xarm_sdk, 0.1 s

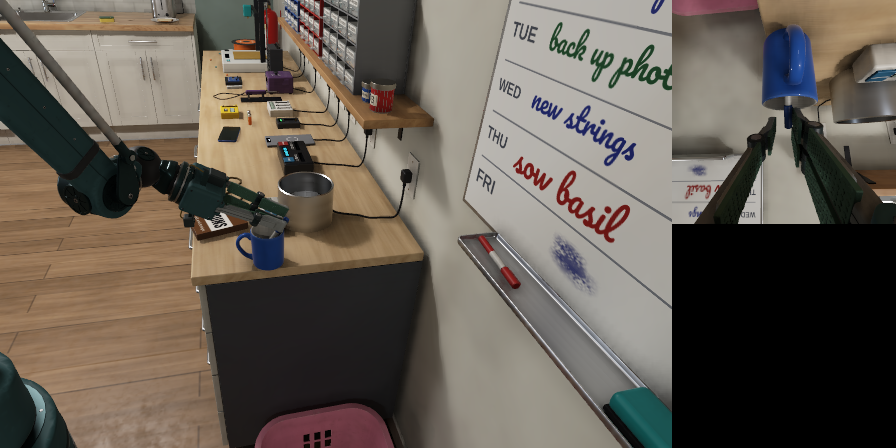R 649 -126 131, 60 -65 -47, 75 65 5, 27. Camera -29 -674 676, 73 42 -54, 52 -85 5
arm.set_servo_cartesian([648.5, -125.8, 131.0, 173.6, 61.5, 125.3])
arm.set_gripper_position(138)

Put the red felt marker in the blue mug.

arm.set_servo_cartesian([648.4, -125.8, 131.2, 173.6, 61.6, 125.4])
